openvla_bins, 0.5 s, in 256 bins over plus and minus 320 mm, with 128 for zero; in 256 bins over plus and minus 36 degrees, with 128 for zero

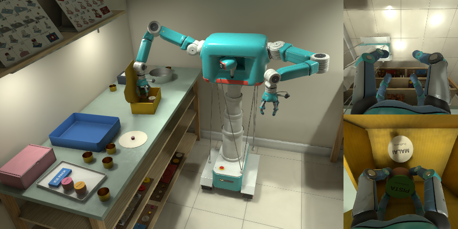R -207 -154 2208, 9 85 52, -81 36 -46, 52, tips 0 -33 123, 32 0 123, 0 32 123, -33 0 123. L 557 -22 1706, 8 85 52, 41 45 -79, 68, tips 0 41 123, 41 0 123, 0 -40 123, -40 0 123. Base. Camera 1084, -8 -85 -52

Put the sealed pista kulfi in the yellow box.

129 144 138 128 128 128 74 128 128 128 128 128 128 128 128 128 128 128 128 128 128 128 128 128 128 138 128 128 128 128 128 128 128 128 128 128 128 128 128 128 128
